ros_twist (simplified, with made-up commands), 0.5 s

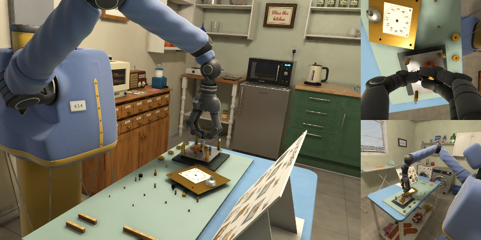R 631 164 116, -1 -1 -100, -99 11 1, 1, tips 0 -14 159, 15 8 159, -15 12 161. Base. Camera 1141 -782 472, -53 81 -26, 82 57 8

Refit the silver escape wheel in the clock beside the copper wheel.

twist: {linear: {x: 0.000, y: -0.003, z: -0.013}, angular: {x: 0.00, y: 0.00, z: 0.00}}
gripper: {position: 0.000}
thumb: {thumb_x: 0.000, thumb_y: 0.000, thumb_z: 0.000}
index: {index_x: 0.000, index_y: 0.000, index_z: 0.000}
middle: {middle_x: 0.000, middle_y: 0.000, middle_z: 0.000}
cmd_vel: {linear: {x: 0.000, y: 0.000}, angular: {z: 0.000}}
